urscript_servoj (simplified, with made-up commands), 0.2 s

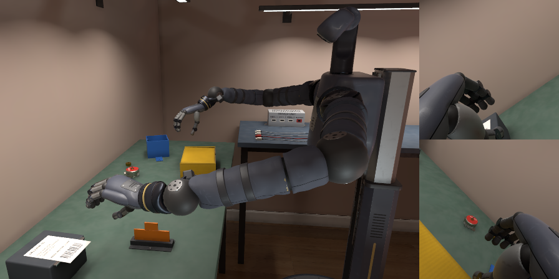R joints 72 47 -69 94 77 -42 10, 642 -130 160, 18 30 -94, 78 54 32, 51, tips 15 14 125, 21 80 125, 4 81 125, -12 81 122, -27 83 109. L joints 67 82 -84 78 21 15 70, 625 539 145, 65 -17 -75, -75 6 -66, 37, tips 15 -21 125, 21 -73 126, 4 -72 125, -12 -73 122, -27 -75 110. Torso joints 685. Base. Camera 244 1116 501, 22 -93 -28, -97 -23 0
right: servoj([1.2550, 0.8226, -1.2083, 1.6352, 1.3495, -0.7252, 0.1818])
right: rq_move(119)
right: set_thumb([0.015, 0.014, 0.125])
right: set_index([0.021, 0.080, 0.125])
right: set_middle([0.004, 0.081, 0.125])
right: set_ring([-0.012, 0.081, 0.122])
right: set_little([-0.027, 0.083, 0.109])
left: servoj([1.1638, 1.4344, -1.4650, 1.3584, 0.3748, 0.2676, 1.2289])
left: rq_move(158)
left: set_thumb([0.015, -0.021, 0.125])
left: set_index([0.021, -0.073, 0.126])
left: set_middle([0.004, -0.072, 0.125])
left: set_ring([-0.012, -0.073, 0.122])
left: set_little([-0.027, -0.075, 0.110])
set_torso([0.685])
set_base([0.000, 0.000, 0.0000])

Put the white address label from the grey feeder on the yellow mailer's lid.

right: rq_move(118)
right: set_middle([0.004, 0.080, 0.126])
left: servoj([1.3143, 1.4724, -1.6063, 1.3120, 0.1026, 0.3163, 1.5709])
left: rq_move(162)
left: set_thumb([0.015, -0.022, 0.125])
left: set_index([0.021, -0.072, 0.126])
left: set_ring([-0.012, -0.072, 0.122])
set_base([0.000, 0.000, 0.0001])
